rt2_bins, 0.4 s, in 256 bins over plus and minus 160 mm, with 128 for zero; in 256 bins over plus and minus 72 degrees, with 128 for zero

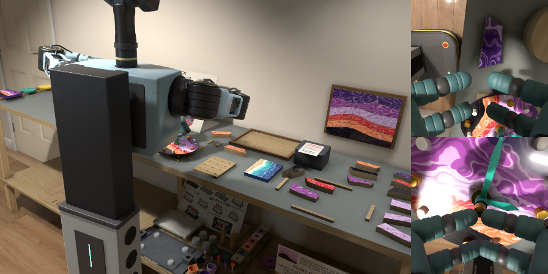R 431 54 73, -6 3 -100, 10 -99 -4, 2, tips 19 -9 109, 19 9 108, -19 6 108, -19 -6 107. L 396 235 126, 0 0 -100, 100 0 0, 14, tips 19 15 109, 19 -15 109, -19 -15 109, -19 15 109. Base. Camera -782 -626 649, 85 38 -38, 42 -91 4

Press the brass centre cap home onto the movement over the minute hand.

0 127 127 129 131 127 128 255 128 128 128 128 128 128 128 128 128 128 128 128 128 128 128 128 128 128 223 128 128 128 128 128 128 128 128 128 128 128 128 128 128 128
